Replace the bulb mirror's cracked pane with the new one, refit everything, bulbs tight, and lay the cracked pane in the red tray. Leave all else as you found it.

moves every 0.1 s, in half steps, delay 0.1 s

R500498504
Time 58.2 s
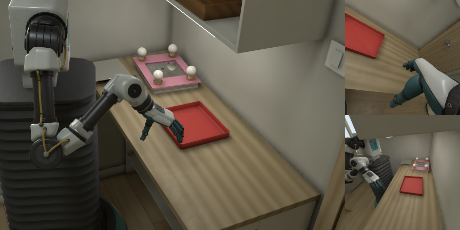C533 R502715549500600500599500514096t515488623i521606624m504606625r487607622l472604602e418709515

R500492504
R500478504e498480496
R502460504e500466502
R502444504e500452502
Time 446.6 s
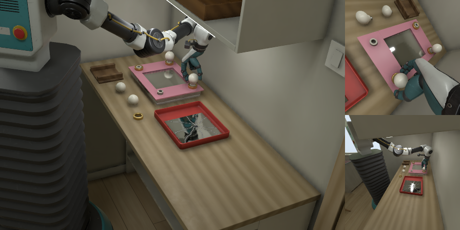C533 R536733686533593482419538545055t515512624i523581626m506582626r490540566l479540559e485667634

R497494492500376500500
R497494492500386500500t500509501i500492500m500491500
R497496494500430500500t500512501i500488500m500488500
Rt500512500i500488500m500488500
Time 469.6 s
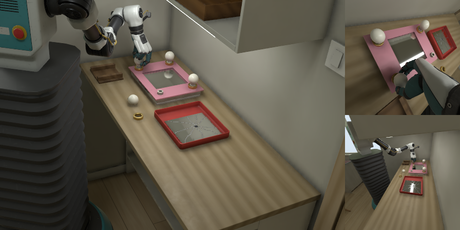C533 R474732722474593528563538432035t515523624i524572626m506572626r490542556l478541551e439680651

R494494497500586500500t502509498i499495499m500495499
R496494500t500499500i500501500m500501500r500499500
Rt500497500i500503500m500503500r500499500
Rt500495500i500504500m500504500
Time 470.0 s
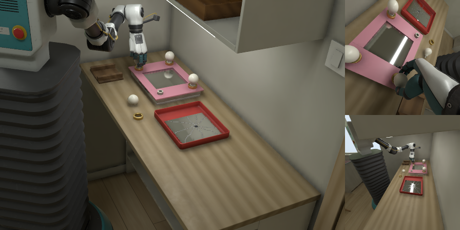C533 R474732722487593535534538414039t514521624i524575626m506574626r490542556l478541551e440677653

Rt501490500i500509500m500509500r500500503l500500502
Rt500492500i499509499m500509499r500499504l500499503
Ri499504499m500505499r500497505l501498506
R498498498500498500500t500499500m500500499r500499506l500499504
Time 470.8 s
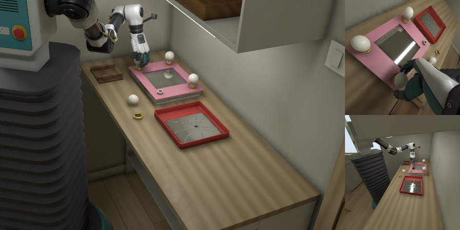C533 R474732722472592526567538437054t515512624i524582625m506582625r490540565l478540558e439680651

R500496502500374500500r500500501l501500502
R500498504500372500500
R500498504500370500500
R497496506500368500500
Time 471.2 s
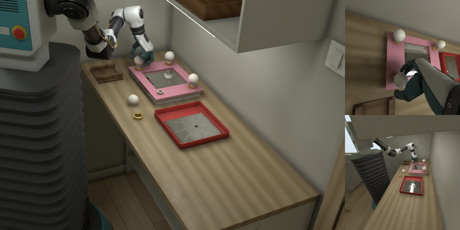C533 R474732722462592497592538508054t515512624i524582625m506581625r490540566l479540559e440684646

R494496503500368500500
R494496503502368500500
R494498501502368500500
R492498501502368500500
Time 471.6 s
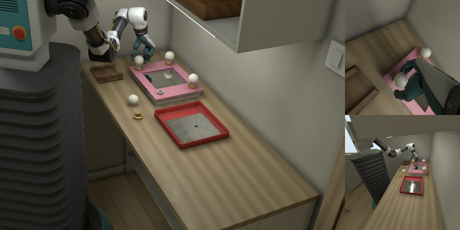C533 R474732722478592469553538576054t515512624i524582625m506581625r490540566l479540559e444685644

R492496499500370500500
R492494499500370500500
R492496497502368500500
R492496495502368500500
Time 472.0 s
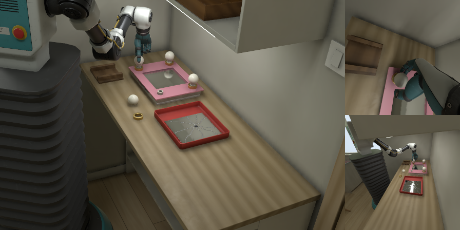C533 R473732722510592463475538589054t515512624i524582625m506581625r490540566l479540559e447682646

R493496493502370500500
R494494495500368500500
R495496493500370500500
R495496493500368502500
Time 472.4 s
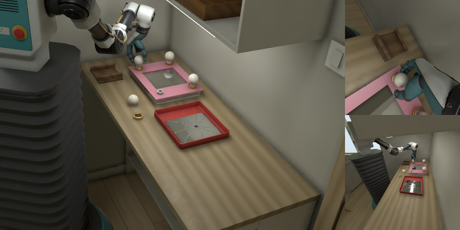C533 R474732722534593484416538539054t515512624i524582625m506581625r490540566l479540559e448677651

R497498492500368502500
R499496492500368500500
R501496492500370500500
R501496492500370500500t500501500i500499500m500499500
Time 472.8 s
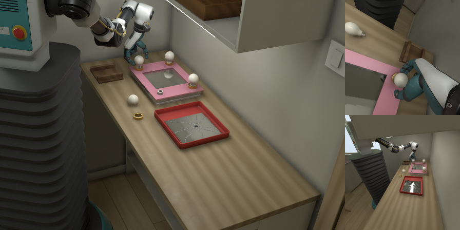C533 R474732722534593516416538460054t515512624i524581625m506581625r490540566l479540559e446673656

R501494494500400500500t500512500i500488500m500488500
R498496496500446500500
Rt500511500i500489500m500489500
R500496500500502500500t500501500i499500500m500501500
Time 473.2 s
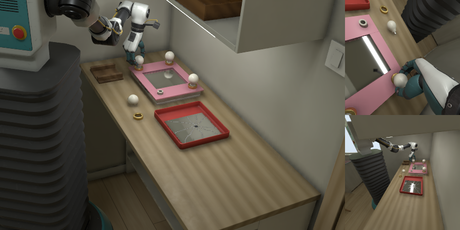C533 R473732722523593529442537428037t515521625i524573626m506573626r490540566l479540559e444672657

R498496502500534500500t501510498i499496499m500497498r500500498l500500498
R498498504500580500500t502520494i499492497m500492496r500500497
R496498504500616500500t502522494i499489497m500489496l501500497
R496496504500628500500t503524493i498485497m500486496r500500497
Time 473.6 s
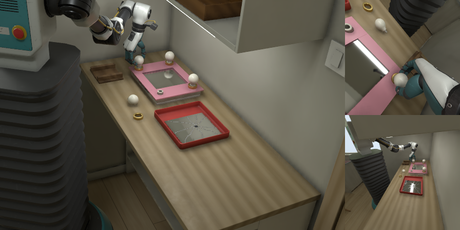C533 R474732722534593516417537459035t515523624i524574625m506574625r490540563l479540557e446672657

R498496504500630498500r500500497l501501498
R498496504500632498500l500500498
R500496504500630500500r500500497l500500498
R502496504502632500500
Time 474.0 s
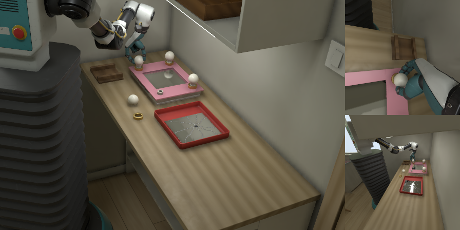C533 R473732722534593485415538536035t514523624i524573625m506573625r490540561l479540555e448677652

R504496502502632498500r500501497l500501498
R504496500500632498500
R504496500500630500500
R504498498500630500500r500501498l500501498
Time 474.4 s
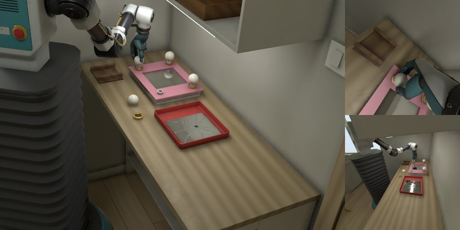C533 R474732722510593464474538589035t514523624i524573625m506573625r490541558l478541553e447682646

R504496496500630498500
R505496494500632498500
R505496494498632498500r499501499
R503496492498630498500
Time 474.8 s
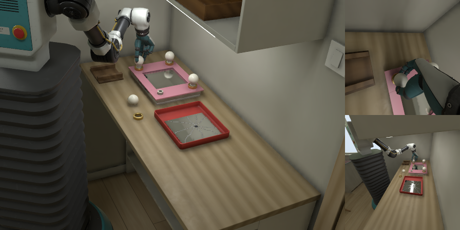C533 R474732722479593469551538577035t515523624i524573625m506573625r490542556l478542551e444685643

R501496492498630498500
R499498492500632498500
R499496492500632500500
R497496492500632500500
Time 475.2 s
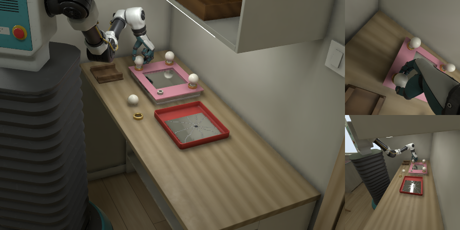C533 R474732722463593496592538510035t515523624i524573625m506573625r490542556l478542551e440684645

R495496491498630500500
R495496491498628500500
R493496493500626500500
R492496495500626498500
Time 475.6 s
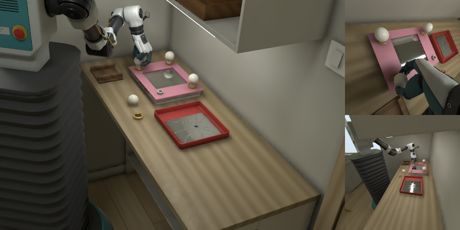C533 R474732722472593525568538438035t515523624i524573625m506573625r490542556l478542551e439680650

R492496495500604498500t501513497i499492499m500493498
R494496497498558500500t500501500i500499500m500499500
Rt500498500i500502500m500502500
Rt500496500i500504500m500504500
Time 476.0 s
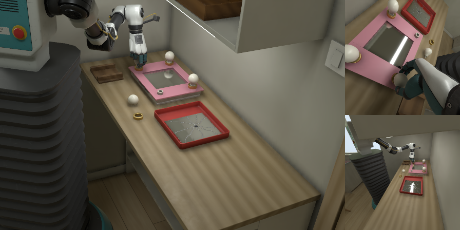C533 R474732722487593534533537413038t515521624i524575626m506574625r490542556l478542551e440677654

Rt500490500i499509500m500509500r500499502l500499501
Rt500490500i499508500r500499504l501498503
Rt500494500i500504500m500504500l501498506
R500496498502494500500r500499506l500499503
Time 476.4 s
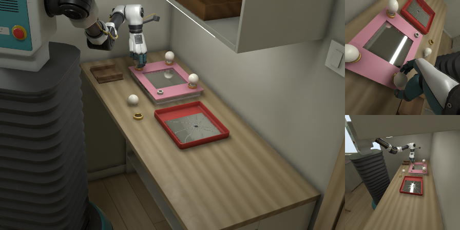C533 R473732722486593534533537413056t515512624i524583626m506582625r490541559l478540554e440677654

R502496500502458500500i500498500l500500502
R504496500500414500500i500499500r500499505l500500502
R504496502500384500500r500500502
R502498502500376500500r500500502
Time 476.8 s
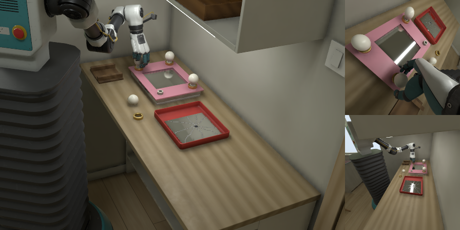C533 R474732722472593525568538437055t515512624i524582626m506582625r490540565l478540557e439679651

R500496504500374498500l501500502
R500496504500372498500
R498496504500370500500
R498498504500368500500
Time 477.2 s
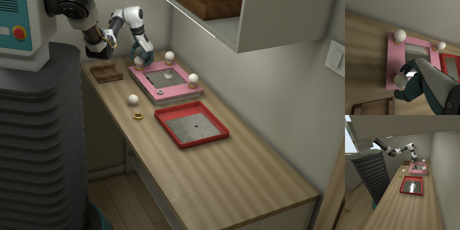C533 R474732722463593496592537509055t515512624i524582626m506582625r490540566l479539559e440684646

R494498503500368500500
R494496503502368500500
R494496501500370500500
R494496501500372500500
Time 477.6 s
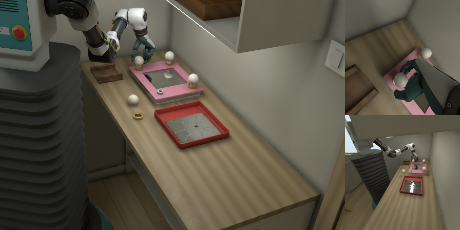C533 R474732722479593469551538577055t515512624i524582626m506582625r490540566l479540559e443685643

R492496501500374500500
R492496499502376500500
R492496497500374500500
R492496495500372500500
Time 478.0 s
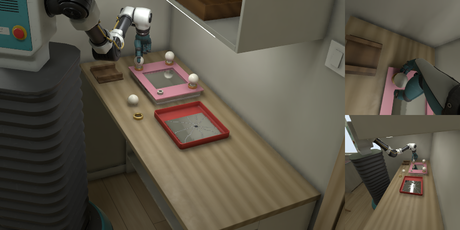C533 R474732722509593464477538590055t515512624i524582626m506582625r490540566l479540559e447682646

R493496493500370500500
R495496493500370502500
R495496493500368502500
R497496494500368500500
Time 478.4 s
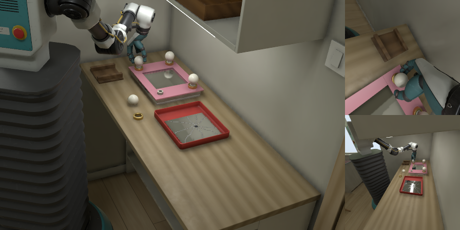C533 R474732722534593483417538541055t515512624i524582626m506582625r490540566l479540559e448677651

R497496492502368500500
R499496492500368500500
R499496492500370500500
R499496494500370500500
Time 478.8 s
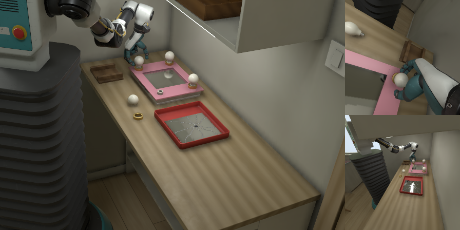C533 R474732722534593515415538462055t515512624i524582626m506582625r490540566l479540559e446673656

R500496496500396500500t500512500i500488500m500488500
R500496496500442500500
Rt500511500i500488500m500488500
R500496500500500500500t500501500i499499499m500500499
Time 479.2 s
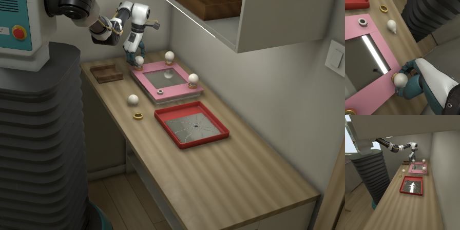C533 R473732722523593529442537428037t515521625i524573626m506573626r490540566l479540559e444673657

R498496502500528500500t501513497i499494498m500495497r500500498l500500499
R498496504500572498500t502526492i498488496m500489495r500500497l500500497
R496496504500608498500t503529490i498484496m500485494
R496496504500622500500t503531489i498481495m499482494r500500497l501501498
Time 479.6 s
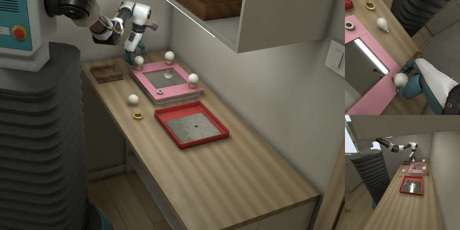C533 R474733722533593518419538455035t515524624i524574625m506574625r490540563l478540557e446672657

R496496504502624500500t503530490i498480495r500500497l501501498
R498494504502626500500l501501498
R500496504500626500500t504530490m500482494r500500497l500500498
R502496504500624500500
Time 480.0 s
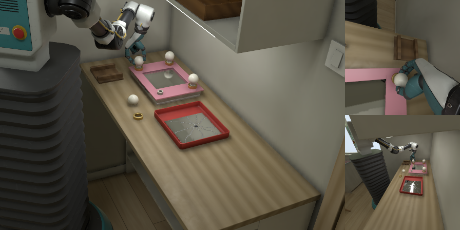C533 R474733722536593488412538530034t514523624i525572625m505573625r490540560l479541554e448676652

R502496504500624500500t504529490i497482495m500483494r500501497l500500498
R504496502502624500500
R504496500502624500500t503528491i497483496m500484495r500501498l500501498
R504496500502624500500
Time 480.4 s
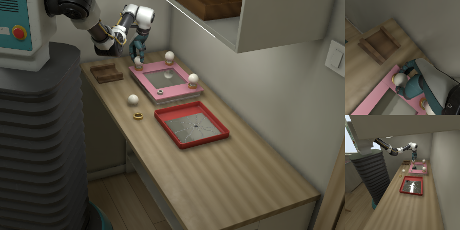C533 R474733722515593466463538585034t515523624i525573625m506573625r490541558l478541552e448682647

R504496498500624500500
R504496498500624500500t503527491r500501499
R504496496500626498500
R503496494500626498500t503526492i497483496m499485495r500501499
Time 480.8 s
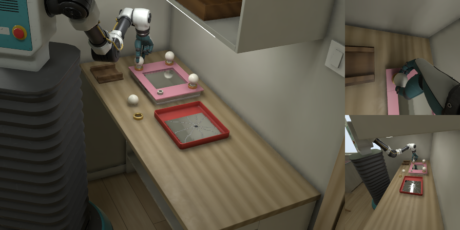C533 R474733722485593466537538585034t515523624i525573625m506572625r490542556l478541551e445685644

R503496494500626498500i497484496r500502499
R501496494500626500500
R501496492500624500500
R499496492500624500500
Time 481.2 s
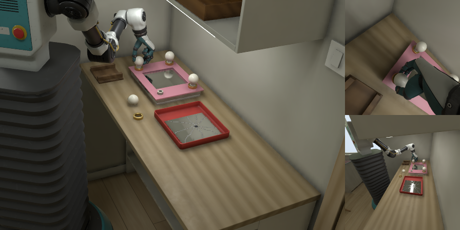C533 R474733722464593488588538529034t516523624i524573625m505572625r490543556l478541551e441685645

R497496492500624498500
R497496492500624498500
R497496494500616500500
R495494493500600500500
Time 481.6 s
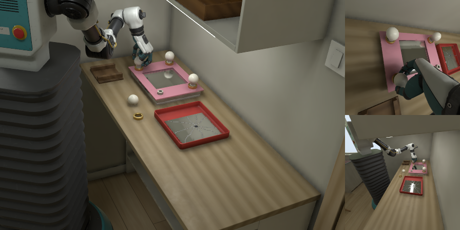C533 R474733722467593518582538457034t515523624i524573625m505572625r490543556l478541551e439682649

R494494495498588500500
R494494495498580500500
R494494495500574500500
R492494495500570500500
